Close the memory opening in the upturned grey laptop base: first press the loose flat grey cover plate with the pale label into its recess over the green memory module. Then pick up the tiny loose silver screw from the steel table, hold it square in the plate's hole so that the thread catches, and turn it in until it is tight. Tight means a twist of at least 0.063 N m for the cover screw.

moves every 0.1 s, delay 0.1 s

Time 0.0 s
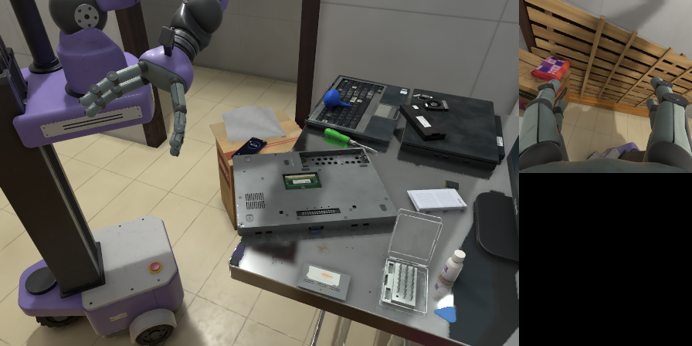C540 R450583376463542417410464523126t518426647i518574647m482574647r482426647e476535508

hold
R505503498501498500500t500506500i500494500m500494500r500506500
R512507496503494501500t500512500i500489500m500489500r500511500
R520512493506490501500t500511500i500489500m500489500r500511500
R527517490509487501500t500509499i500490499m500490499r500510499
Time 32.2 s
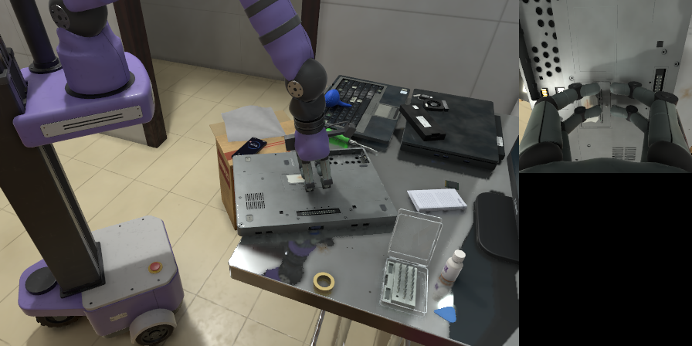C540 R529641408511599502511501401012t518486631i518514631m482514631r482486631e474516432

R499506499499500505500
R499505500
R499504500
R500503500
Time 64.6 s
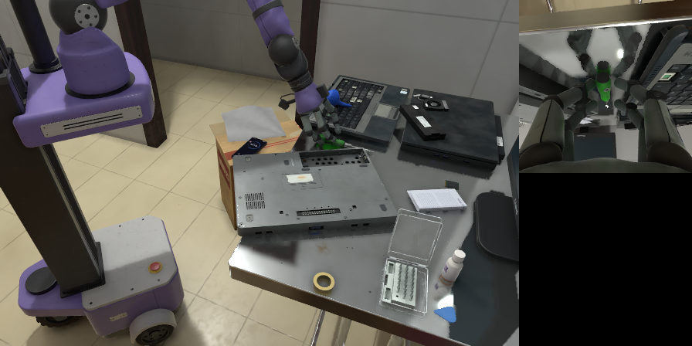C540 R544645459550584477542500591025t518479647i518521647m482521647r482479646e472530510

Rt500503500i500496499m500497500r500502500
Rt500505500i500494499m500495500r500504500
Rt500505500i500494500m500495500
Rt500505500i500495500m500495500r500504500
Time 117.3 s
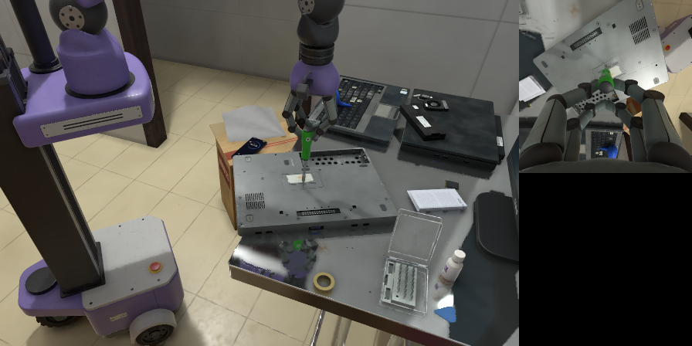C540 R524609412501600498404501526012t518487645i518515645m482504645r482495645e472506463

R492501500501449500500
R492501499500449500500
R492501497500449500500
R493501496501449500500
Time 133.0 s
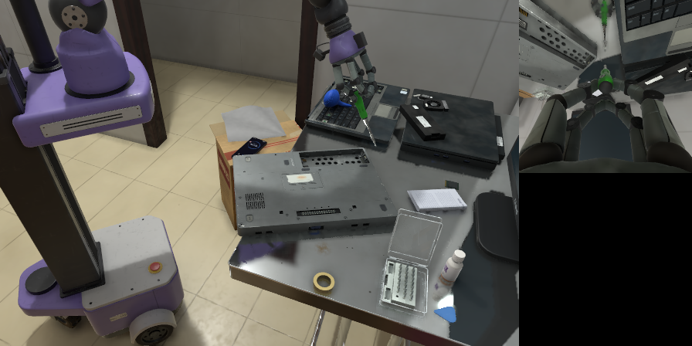C540 R561613455542584465564500577013t518486645i518515645m482504645r482495645e471506476

R500511500i501462477
R499506501i501462477
Ri502462477
R500499500500500500500i502462477
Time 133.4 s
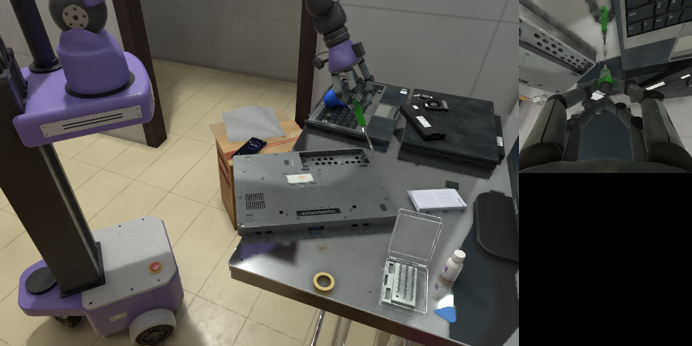C540 R561618455542584465564500577013t518486645i518515645m482504645r482495645e473509478

Ri502462477
R498501500500499500500t500523488i502465480m500469478r500531479
R491508503500496500500t500517493i502473487m500476486r500524487
R484514508500493500500t500512496i502480492m500483491r500517492
R482516509500492500500t501509497i502484494m500487494r500513494
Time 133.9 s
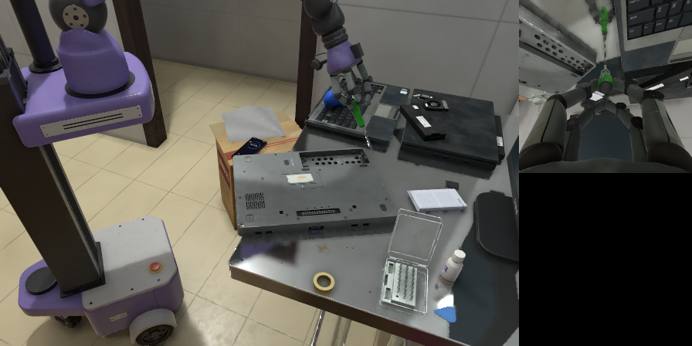C540 R559619456543584466562500578013t518486645i518515646m482504645r482494645e473509479

R483516505500492500500t501507497i502488495m500490495r500510495
R484517502500492500500t500506498i502490497m500492497r500508497
R485518501500492501500t500505498i502492497m500494497r500507497
R486519499500492501500t500504499i502494498m500495498r500505498
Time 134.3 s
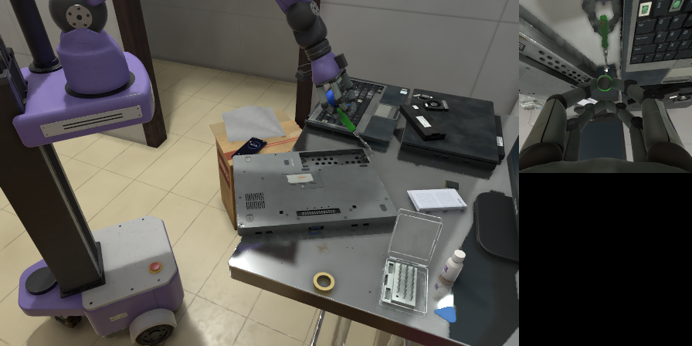C540 R552626459547584472552500585015t518485646i518515646m482505646r482493646e471510488

R487519498500492500500i502495498m500495498
R489519500500494500500t500504499i502496499m500496498r500504498
R491519500500497500500t500504499i502496499
R494520500t500503499i502496499m500497499r500503499
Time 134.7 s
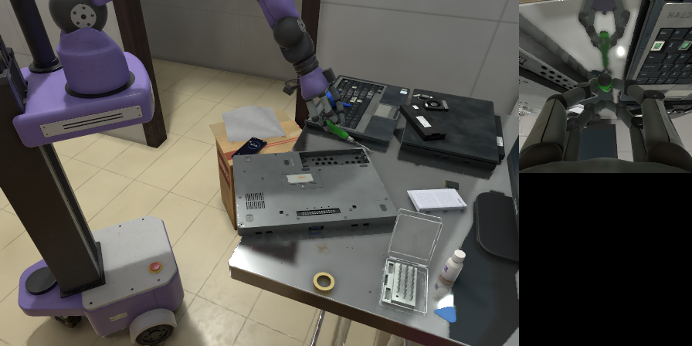C540 R546635459549584477542500591016t518484647i518516646m482505646r482493646e471517499

R495519501i502496499
R497515501i502496499
R498510500i502496499
Ri502496499
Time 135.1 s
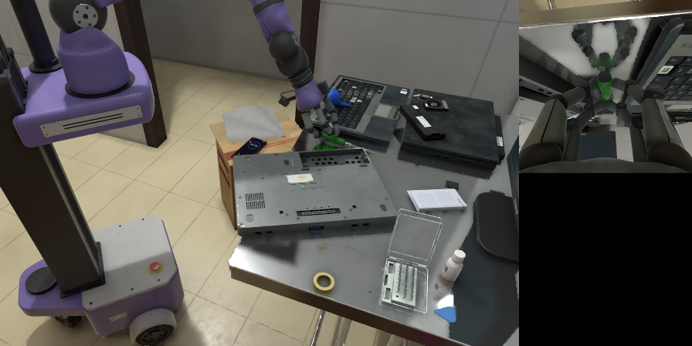C540 R544643459549584478541500591016t518484647i518516646m482506646r482493646e473525505

Ri502496499r500503499
Ri502496499
R500500500i502496499
Ri502496499
Ri502496499
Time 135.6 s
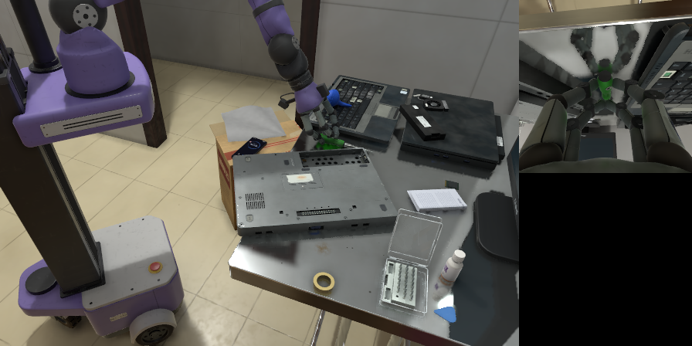C540 R544644459549584478541500591016t518484647i518517647m482506646r482493646e473526506

R500501500t500502499i501497499m500498499r500502499
Rt500501500i500499500m500499500r500501500
Rt500499500i500501500m500501500r500499500
Rt500499500i500502500m500501500r500499500
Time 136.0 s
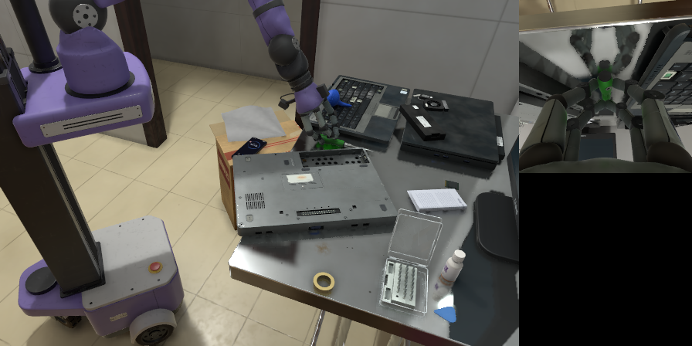C540 R544645459549584478541500591017t518484647i518517647m482506647r482492647e473527506

Rt500498500i500502500m500502500r500498500
Rt500497500i500503500m500503500r500497500
Rt500494500i500506500m500508500r500492500
Rm500513500r500488500
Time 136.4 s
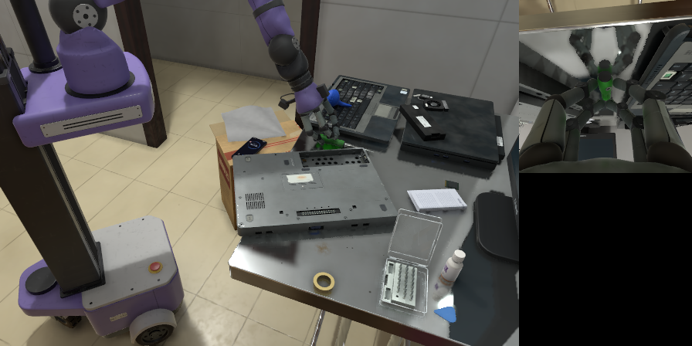C540 R544645459549584478541500591021t518482647i518519647m482508647r482490647e473527506

Rt500499500i500502500
Ri500499500m500508500
R500499500
R500495500
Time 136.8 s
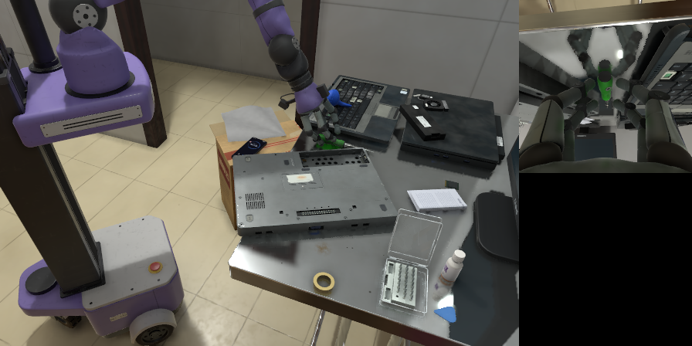C540 R544645459549584478541500591029t518478647i518523647m482520647r482479647e473527506

R499490500
R499485500
R499480501t500498500i500502500m500502500r500498500
R496473502500504500500t500492500i500507500m500508500r500492500
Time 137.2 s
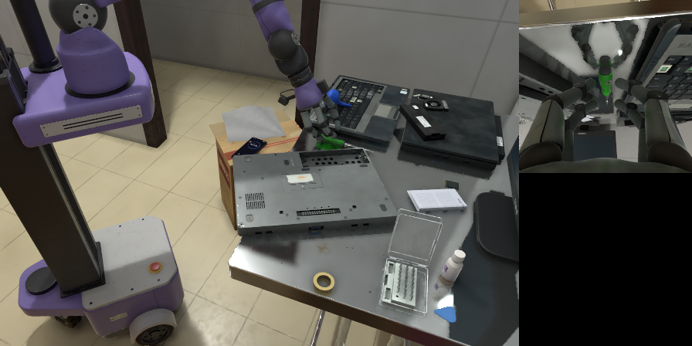C540 R544641459549584478541500591027t518479647i518522647m482522647r482478647e472523504

R492468504500509500500t500489500i500511500m500511500r500489500
R489464506500512500500
R488462507500514500500
R487462506500514500500
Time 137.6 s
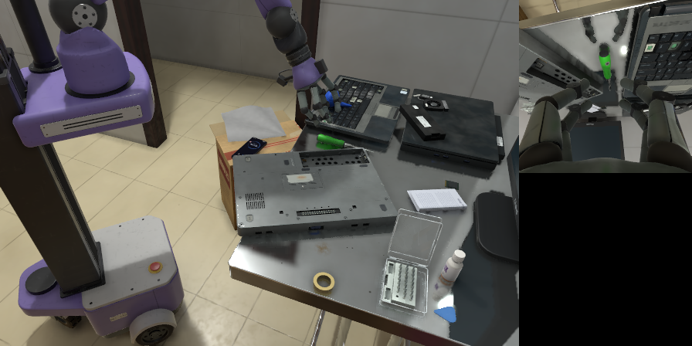C540 R541627460547584472551500586046t518469647i518531647m482531647r482469647e465509498

R488464506500513500500e479472481
R491471505500511501500
R494479503500508501500
R497490502500504500500
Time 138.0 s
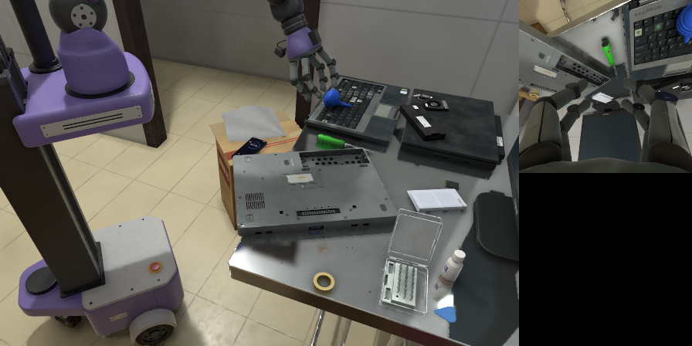C540 R536612463541584464567500574049t518467647i518533647m482533647r482467647e456496491

R499497501
R500500500
hold
hold
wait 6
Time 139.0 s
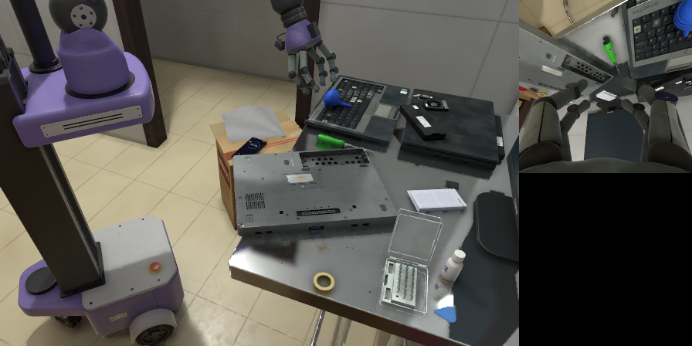C540 R535609463539584463570500572049t518467647i518533647m482533647r482467647e455495490

hold
hold
hold
hold
hold
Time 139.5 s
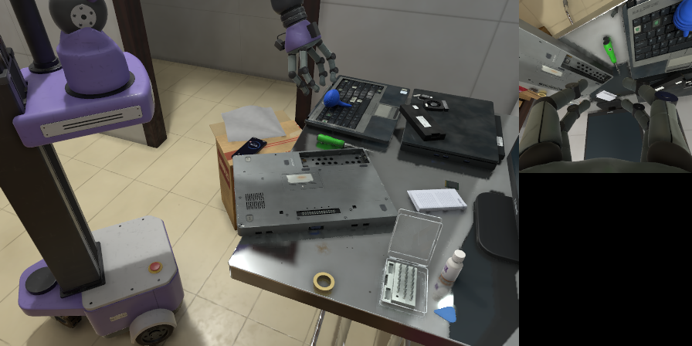C540 R535609463539584463570500572049t518467647i518533647m482533647r482467647e455495490

done
